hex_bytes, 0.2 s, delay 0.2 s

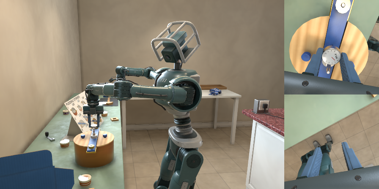R -153 403 1672, 0 100 0, 16 0 99, 43. L -275 464 1261, 0 100 0, 99 0 10, 36. Base. Camera 654, 0 22 98, 100 -1 0

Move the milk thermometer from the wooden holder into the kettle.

8008008008008008009CE8097FC8CE800800800FFF800800800
